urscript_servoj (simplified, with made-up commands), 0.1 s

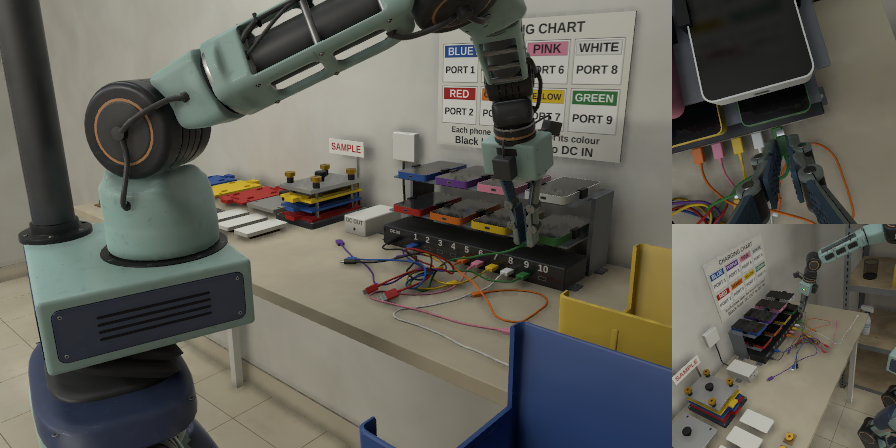R joints 45 64 67 94 -72 53 28, 642 -11 104, 28 6 -96, 25 -97 1, 11. Torso joints 387. Base. Camera -117 -689 417, 47 84 -28, 87 -50 -3
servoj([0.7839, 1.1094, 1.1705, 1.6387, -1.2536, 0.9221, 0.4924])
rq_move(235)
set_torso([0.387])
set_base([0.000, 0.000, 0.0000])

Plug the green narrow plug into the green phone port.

servoj([0.7799, 1.1277, 1.1827, 1.6230, -1.2661, 0.9369, 0.4940])
rq_move(255)
set_torso([0.388])
